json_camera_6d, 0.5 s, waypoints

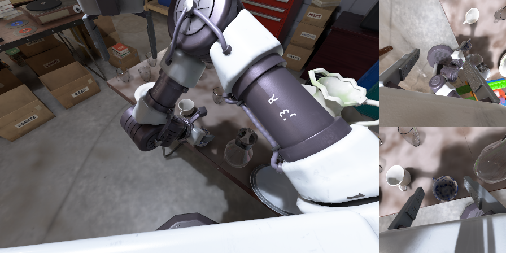R 41 13 611, 45 3 89, 74 55 -40, 94. L -143 -176 381, 0 58 81, 100 -8 6, 104. Camera 1342, 0 -58 -81
{"right": {"position": [0.041, 0.013, 0.611], "rotation": [0.501, -0.836, -0.223, 0.738, 0.547, -0.395], "gripper": 0.094}, "left": {"position": [-0.143, -0.176, 0.381], "rotation": [-0.096, -0.808, 0.582, 0.995, -0.077, 0.057], "gripper": 0.104}}

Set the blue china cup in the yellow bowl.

{"right": {"position": [0.050, 0.039, 0.663], "rotation": [0.501, -0.836, -0.223, 0.738, 0.547, -0.395], "gripper": 0.094}, "left": {"position": [-0.143, -0.176, 0.380], "rotation": [-0.095, -0.808, 0.581, 0.995, -0.076, 0.057], "gripper": 0.104}}
